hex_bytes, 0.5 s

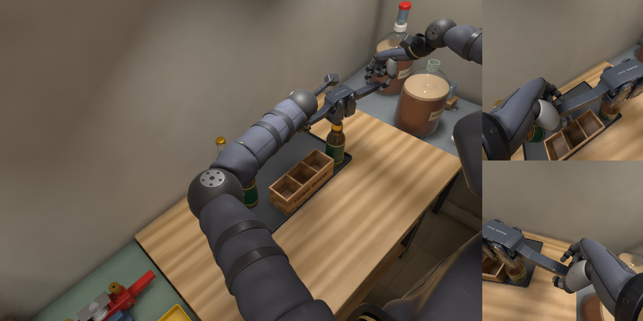R 326 680 878, -30 94 -18, -52 0 85, 21, tips 15 22 124, 16 72 125, 6 44 74, -10 40 66, -21 39 59. L 82 679 729, 29 94 18, 52 0 -85, 21, tips 15 -22 125, 15 -71 125, 6 -44 74, -10 -40 66, -22 -39 59. Camera 944, -10 74 67, 99 13 0

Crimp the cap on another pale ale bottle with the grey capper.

800800800800800800E4B7F98618007F27BD802800800800800800800800800800800800800800800800EC58037737FA803863802800800800800800800800800800
